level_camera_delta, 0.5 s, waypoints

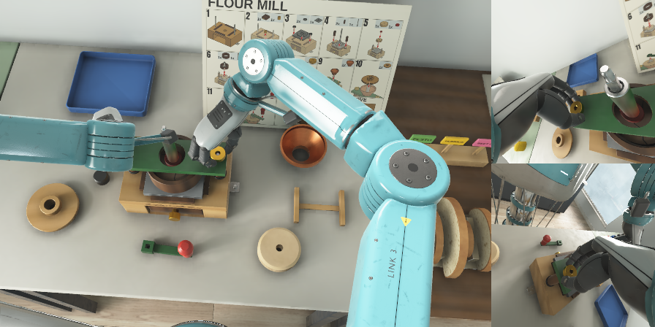R -40 746 362, 1 100 0, -86 1 -51, 22, tips 16 28 124, 24 65 125, 7 66 125. L -221 746 375, 1 100 -1, 51 -1 -86, 23, tips 14 -27 124, 24 -65 125, 6 -65 124. Base. Camera 918, 1 91 42, 100 -2 0

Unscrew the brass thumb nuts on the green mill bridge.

R498501502500459500502t500499500i500502500m500501500 L498500502501458501501t500501500i500498500m500499500 B500500500
